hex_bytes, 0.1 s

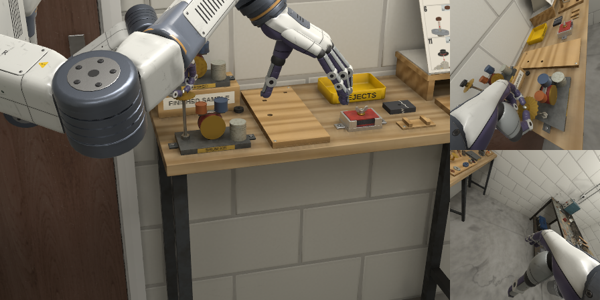R 116 415 997, 0 100 0, 100 0 -9, 96, tips 15 -12 123, 21 106 124, 4 106 125, -13 107 122, -28 104 102. L -112 632 1503, 0 100 0, -54 0 -84, 5, tips 18 -32 107, 18 -59 108, 7 -45 65, -10 -42 57, -22 -41 52. Base. Camera 757, -1 46 89, 100 2 0

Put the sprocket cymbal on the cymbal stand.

800800800800800800000800800800800800800800800800800800800800800800800800800800800800EB58008178097FF7DF802800800800800800800800800800800800800
